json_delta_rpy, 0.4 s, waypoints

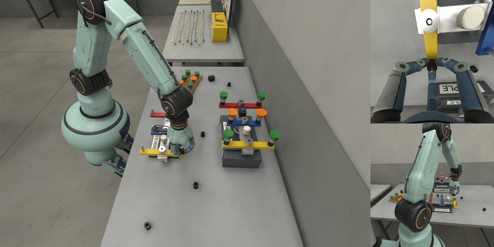R 381 -234 98, 1 0 -100, 55 84 0, 16, tips 0 -16 147, 14 8 146, -14 8 146. Base. Camera 451 -675 723, -8 68 -73, 100 8 -3

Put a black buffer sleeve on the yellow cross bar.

{"arm": {"position": {"x": 0.1, "y": -0.1, "z": 0.0}, "grip": 0.13, "thumb": {"thumb_x": 0.0, "thumb_y": -2.1, "thumb_z": 0.1}, "index": {"index_x": 2.0, "index_y": 1.2, "index_z": 0.1}, "middle": {"middle_x": -2.1, "middle_y": 1.1, "middle_z": 0.1}}, "base": {"forward": 0.1, "left": 0.0, "turn_left": 0.0}}
